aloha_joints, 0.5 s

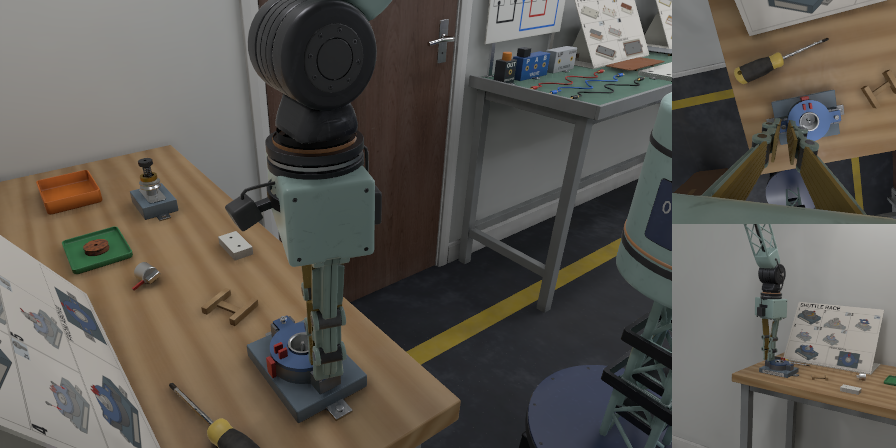R joints 5 49 101 0 30 -166, 819 -68 68, 0 0 -100, -32 -95 0, 14. Torso joints 225. Base. Camera 1042 317 487, -47 -74 -49, -84 54 -2
[0.086, 0.860, 1.764, -0.002, 0.522, -2.902, 0.08, 0.225, 0.000, 0.000, 0.000]

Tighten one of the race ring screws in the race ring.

[0.085, 0.860, 1.764, -0.002, 0.522, -2.895, 0.04, 0.225, 0.000, 0.000, 0.000]
